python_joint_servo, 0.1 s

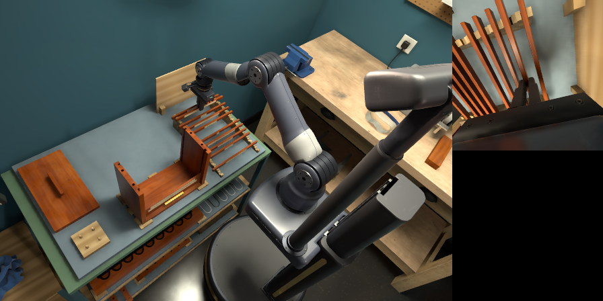R joints 1 64 56 0 60 -92, 652 -7 124, 0 0 -100, 100 2 0, 8. Torso joints 580. Base. Camera -63 687 1146, 36 -49 -79, -65 -74 17
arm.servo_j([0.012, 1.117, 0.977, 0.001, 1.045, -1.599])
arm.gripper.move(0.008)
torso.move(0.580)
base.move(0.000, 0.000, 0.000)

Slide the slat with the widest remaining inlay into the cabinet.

arm.servo_j([0.010, 1.025, 1.047, 0.001, 1.069, -1.597])
arm.gripper.move(0.000)
